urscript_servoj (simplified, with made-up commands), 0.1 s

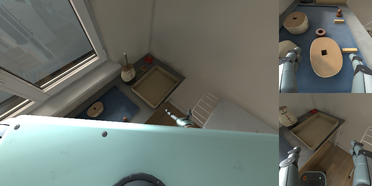R joints -58 6 137 0 -28 95, 300 -240 274, 77 3 -63, 3 -100 -1, 126, tips 0 -75 146, 12 74 147, -12 74 147. L joints -42 38 46 147 -64 -62, 79 460 69, 55 -53 -64, -69 -72 0, 126, tips 0 73 146, 12 -72 147, -12 -72 147. Torso joints 916. Base. Head 4 64. Camera 110 6 897, 44 3 -90, 7 -100 0
right: servoj([-1.0079, 0.0965, 2.3924, 0.0015, -0.4973, 1.6520])
right: rq_move(0)
right: set_thumb([0.000, -0.075, 0.146])
right: set_index([0.012, 0.074, 0.147])
right: set_middle([-0.012, 0.074, 0.147])
left: servoj([-0.7325, 0.6644, 0.8021, 2.5739, -1.1251, -1.0767])
left: rq_move(0)
left: set_thumb([0.000, 0.073, 0.146])
left: set_index([0.012, -0.072, 0.147])
left: set_middle([-0.012, -0.072, 0.147])
set_torso([0.916])
set_base([0.000, 0.000, 0.0000])
set_head([0.0738, 1.1112])

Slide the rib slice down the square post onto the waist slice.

right: servoj([-1.0085, 0.0951, 2.3923, 0.0021, -0.4961, 1.6501])
left: servoj([-0.6311, 0.6168, 0.6936, 2.5078, -1.1390, -1.0876])
left: set_index([0.012, -0.072, 0.146])
left: set_middle([-0.012, -0.072, 0.146])
set_base([0.000, 0.000, 0.0001])
